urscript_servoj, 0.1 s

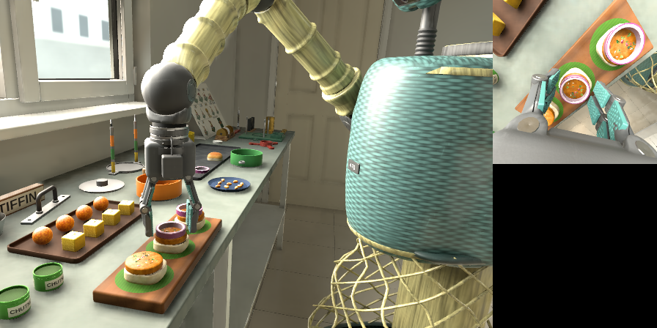R joints 132 -9 49 89 143 56 146, 665 248 70, 0 0 -100, -99 -14 0, 62. Torso joints 476. Camera 640 855 331, -17 -95 -24, -99 16 5
servoj([2.2986, -0.1523, 0.8563, 1.5590, 2.5006, 0.9847, 2.5552])
rq_move(115)
set_torso([0.476])

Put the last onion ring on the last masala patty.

servoj([2.3134, -0.1370, 0.8662, 1.5661, 2.5029, 0.9999, 2.5439])
